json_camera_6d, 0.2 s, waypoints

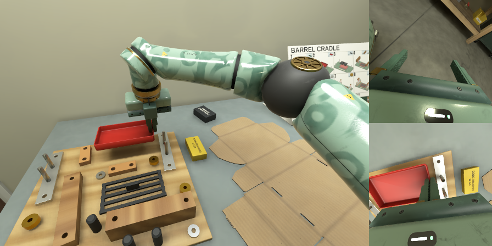R -97 14 507, -4 71 71, 97 -15 20, 2. L -284 939 133, 29 88 -38, -82 2 -57, 110. Base. Head -14 34. Camera 1233, 0 -83 -56
{"right": {"position": [-0.097, 0.014, 0.507], "rotation": [-0.245, -0.693, 0.678, 0.969, -0.148, 0.199], "gripper": 0.002}, "left": {"position": [-0.284, 0.939, 0.133], "rotation": [0.497, -0.478, -0.724, -0.818, 0.018, -0.574], "gripper": 0.110}, "base": [0.000, 0.000, 0.000], "head": [-0.248, 0.599]}

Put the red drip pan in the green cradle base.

{"right": {"position": [-0.074, -0.023, 0.485], "rotation": [-0.241, -0.695, 0.677, 0.970, -0.143, 0.198], "gripper": 0.000}, "left": {"position": [-0.284, 0.938, 0.132], "rotation": [0.499, -0.475, -0.725, -0.818, 0.018, -0.575], "gripper": 0.110}, "base": [0.000, 0.000, 0.000], "head": [-0.248, 0.599]}
